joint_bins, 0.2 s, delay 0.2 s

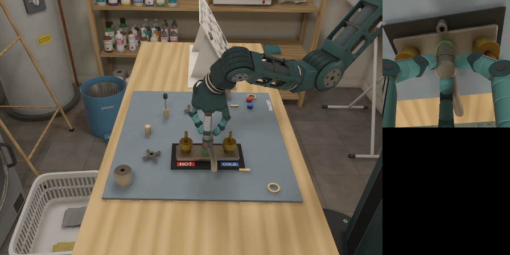R joints -37 34 78 -34 -90 -126, 524 259 101, 0 0 -100, -92 40 0, 27, tips 0 -23 151, 18 11 151, -18 11 152. Torso joints 795. Base. Camera 389 1001 680, 19 -78 -60, -97 -25 1

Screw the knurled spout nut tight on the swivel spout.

136 125 134 164 139 74 35 128 129 128 125 126 127 133 126 126 128 128 128 128
